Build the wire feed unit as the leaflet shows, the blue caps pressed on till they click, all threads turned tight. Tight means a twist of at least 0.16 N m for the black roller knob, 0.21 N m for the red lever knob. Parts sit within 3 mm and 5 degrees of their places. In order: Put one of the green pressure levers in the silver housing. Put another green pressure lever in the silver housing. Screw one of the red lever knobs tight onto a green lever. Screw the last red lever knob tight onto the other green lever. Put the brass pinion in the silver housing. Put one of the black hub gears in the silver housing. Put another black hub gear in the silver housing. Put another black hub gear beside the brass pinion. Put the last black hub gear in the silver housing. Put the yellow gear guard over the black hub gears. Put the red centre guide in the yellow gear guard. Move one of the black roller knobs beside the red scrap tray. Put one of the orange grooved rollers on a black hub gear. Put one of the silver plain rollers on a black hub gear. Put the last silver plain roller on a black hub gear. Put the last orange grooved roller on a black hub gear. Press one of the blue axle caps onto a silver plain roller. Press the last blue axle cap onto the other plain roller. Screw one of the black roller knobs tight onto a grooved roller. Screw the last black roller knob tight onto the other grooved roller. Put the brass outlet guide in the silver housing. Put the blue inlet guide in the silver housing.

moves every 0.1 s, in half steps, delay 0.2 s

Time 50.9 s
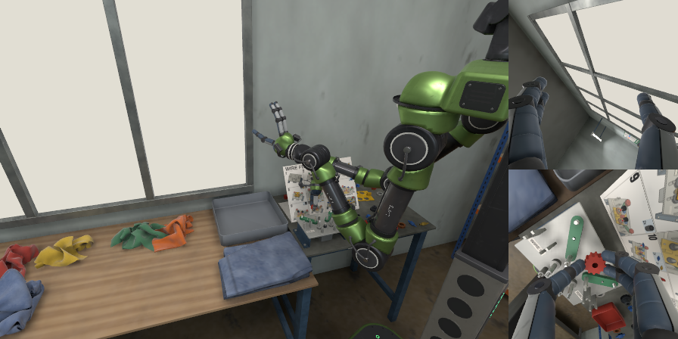C528 R567703530500600502505498600023t500481645i512520646m488521646e640644502 L509580489441438553454579541126t500575645i512426647m488426647e594664413

R475522491
R491520496
hold
hold
hold
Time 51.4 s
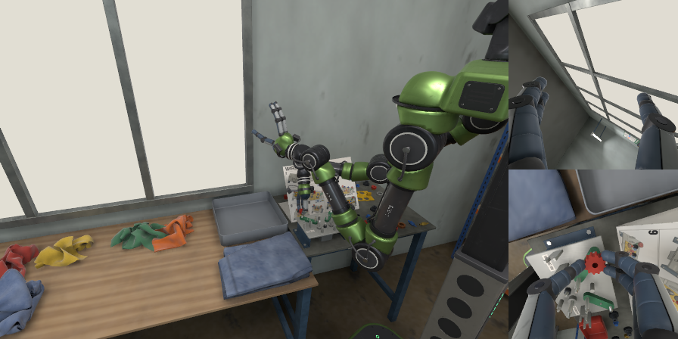C528 R558707527500600502490498599023t500481645i512520646m488521646e631637503 L509580489441438553454579541126t500575645i512426647m488426647e594664413

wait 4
R504500500
R506500499
R506502499
R506502499
R504504500
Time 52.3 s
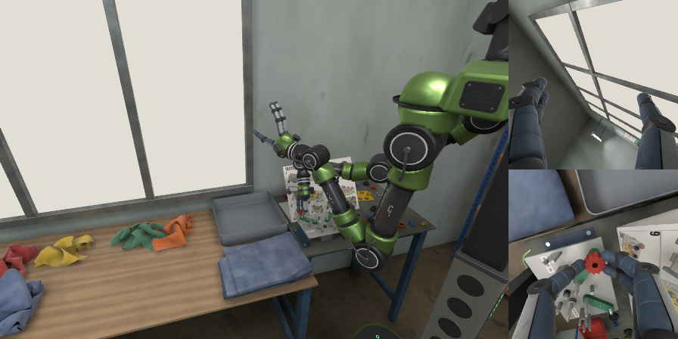C528 R558708527500600502490498599023t500481645i512520646m488521646e632637503 L509580489442438553454579541126t500575645i512426647m488426647e594664413

R504508500
R503510501
R502512499
R503510501499514503500
R504508503496554502500
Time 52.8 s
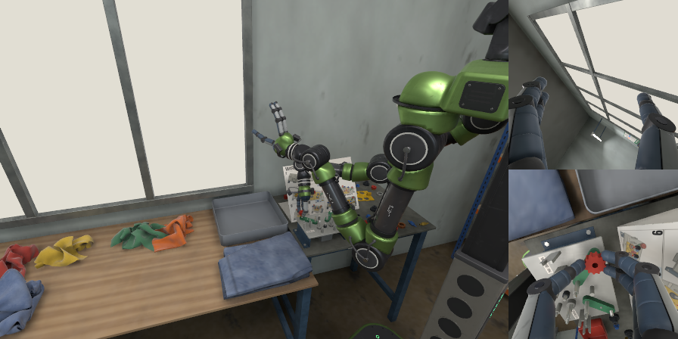C528 R558709528500600502490498599023t500481645i512520646m488521646e631637504 L509580489442438553454579541126t500575645i512426647m488426647e594664413

R505504504496594502500
R505500504496622502500
R505500502496634502500
R505500502498638501500
R504500500498638501500
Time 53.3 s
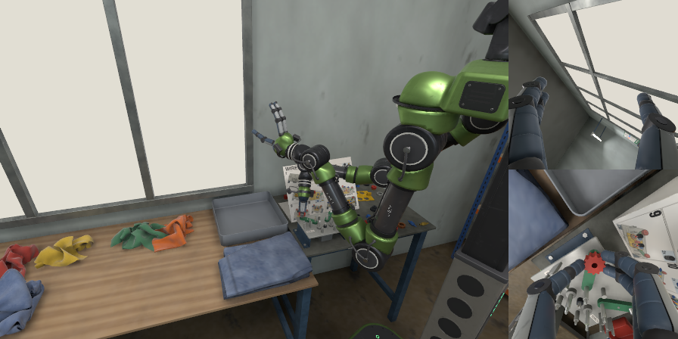C528 R558710528500600501537499593023t500480645i512519646m488520646e640645500 L509580489442438553454579541126t500575645i512426647m488426647e594664413

R506500499499638503500
R506500499499638503500
R506500499499640503500
R505500497499624503500t500507498i500496499m500496499
R505502497502586504500t500502500i500499500m500499500
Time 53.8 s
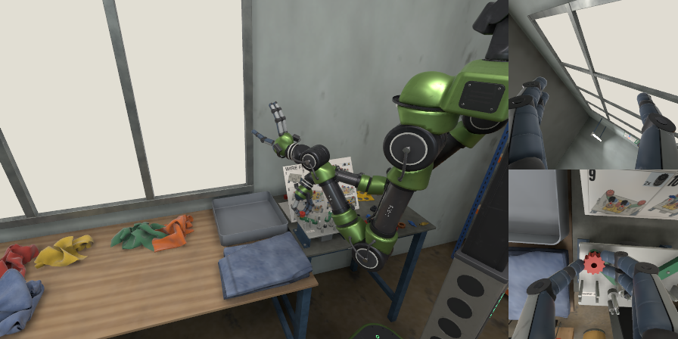C528 R558710528501600500597499525023t500479645i512519646m488519646e652654492 L508581489442438553454579541126t500575645i512426647m488426647e594664413

R504502495501530502500t500499500i500502500m500502500
R505502497503462501500t500498500i500503500m500503500
R504502498502406499500t500497500i500504500m500504500
R502500499500372500500m500502500
R500498500500356500500t500500499
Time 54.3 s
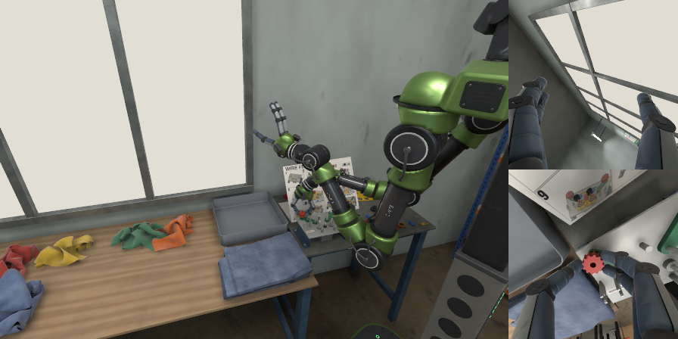C528 R559711528500600500600500493029t500475646i512520646m488521646e654655490 L509580489442438553454579541126t500575645i512426647m488426647e594664413

R500496500499350503500i500501500
R500496500499348503500t500501499i500496500m500497500
R499496498496348502500m500497501
R499494498496362502500t500499500i500496500m500497501
R501494497496404500500t500499500i500497500m500496500
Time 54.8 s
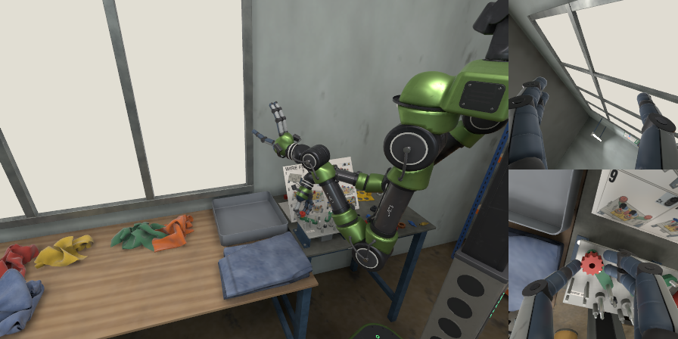C528 R558711528500600502561499579030t500475645i512521646m488522646e642647499 L509580489442438553454579541126t500575645i512426647m488426647e594664413

Rt500503499m500498499
Rt500508498i500495498m500496498
Rt500511497i500492497m500494497
Rm500494498
Rt500509498i500491497m500493498
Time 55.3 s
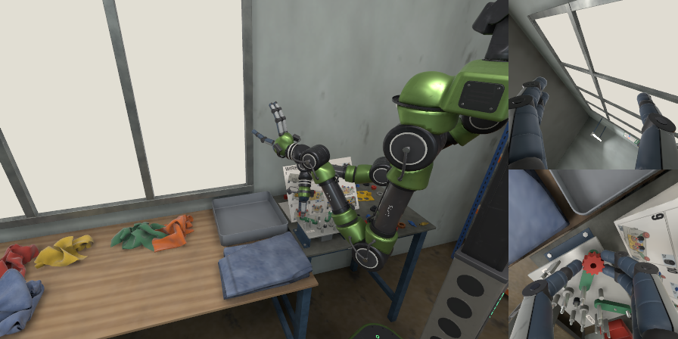C528 R558711528500600499514501599025t500478644i512519646m488519646e635640503 L509581489442438553454579541126t500575645i512426647m488426647e594664413

R502496499502532499500t500513496i500487496m500489497
R502498499502578499500t500514495i500486495m500488496
R503498501500618500500m500487496
R504496500501640502500t500514495
R504496500499648503500
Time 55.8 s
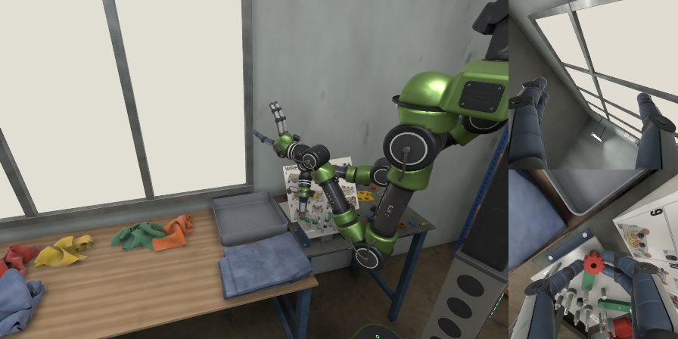C528 R558711528501600500535499594023t500479644i512518646m488518646e640645501 L509581489442438553454579541126t500575645i512426647m488426647e594664413

R504496498499650503500m500489496
R504498498499648503500t500515495
R504498498501646502500t500514495i500488496
R502496499502618504500t500507498i500494498m500495498
R502496499502576504500t500500499i500501500m500501500
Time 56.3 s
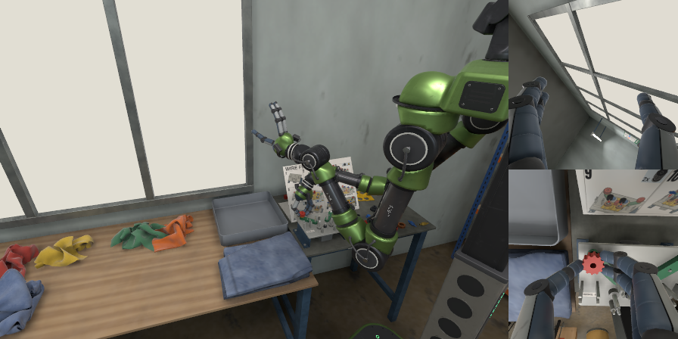C528 R558711528501600499598499521022t500478644i512518646m488517646e652654491 L508581489442438553454579541126t500575645i512426647m488426647e594664413

R504496498502508504500t500499500i500502500m500502500
R504498498503442501500t500498500i500503500m500503500
R503498501502392499500t500498500
R502500499502366499500
R500498500500354500500
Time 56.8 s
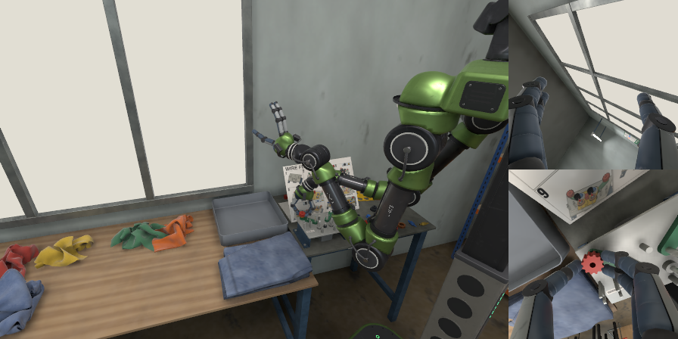C528 R558711528500600500600500498028t500475645i512520646m488520646e653655490 L509580489442438553454579541126t500575645i512426647m488426647e594664413

R500496500498350501500
R500496500496348502500t500499501
R500496500496348502500t500503500i500496499m500497499
R501496497496398502500t500509498i500492498m500492498
R501496497498486501500t500516495i500487496m500488496
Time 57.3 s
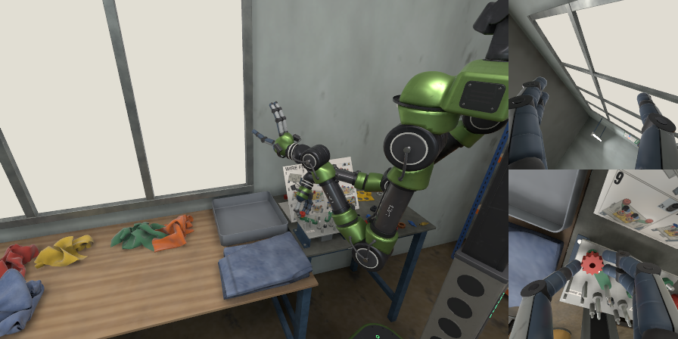C528 R558711528500600501556499583031t500474645i512521646m488521646e641646500 L509580489442438553454579541126t500575645i512426647m488426647e594664413

R504496498497570499500t500500501i500500501m500501500
R504496498500622500500t500505499i500496499m500496499
R504496498498644501500t500512496i500491497m500491497
R504498498499650503500t500515495i500489496m500488497
R504498498499650503500t500516495i500488496m500488497
